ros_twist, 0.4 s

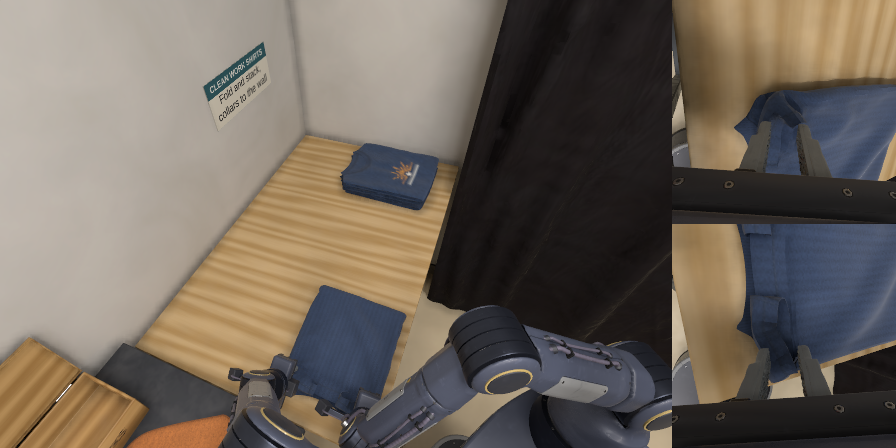R 375 137 57, 39 -32 -87, 44 -77 47, 28. L 543 231 58, 29 -39 -88, 43 -76 48, 26. Base. Camera 186 304 980, 56 -38 -74, -61 -79 -5

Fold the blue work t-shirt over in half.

right_twist: {linear: {x: 0.006, y: -0.003, z: 0.062}, angular: {x: 0.31, y: 0.15, z: 0.00}}
right_gripper: {position: 0.028}
left_twist: {linear: {x: -0.002, y: -0.008, z: 0.061}, angular: {x: 0.28, y: 0.22, z: -0.02}}
left_gripper: {position: 0.026}
cmd_vel: {linear: {x: 0.000, y: 0.000}, angular: {z: 0.000}}
